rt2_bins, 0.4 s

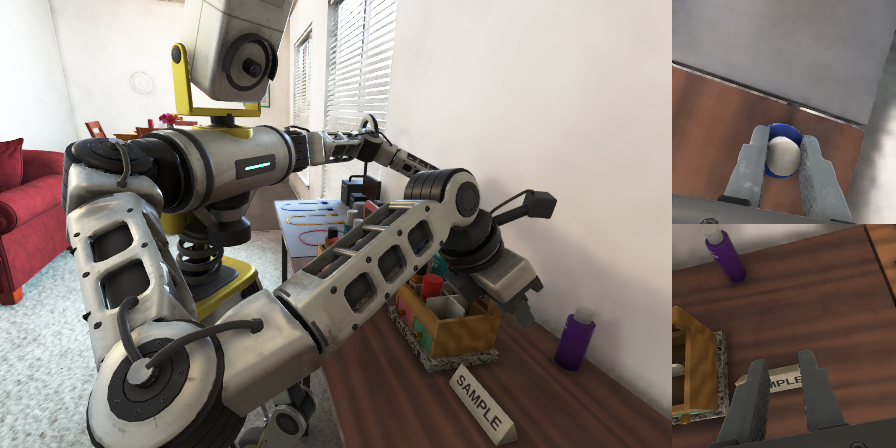R 548 -52 237, 52 42 -74, 62 -79 -1, 23. L 360 631 81, -28 30 -91, 73 69 0, 23. Base. Camera 459 -486 473, -34 88 -33, 92 38 5

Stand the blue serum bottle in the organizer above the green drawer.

0 128 128 128 128 128 128 201 129 128 140 128 128 128 216 128 128 128
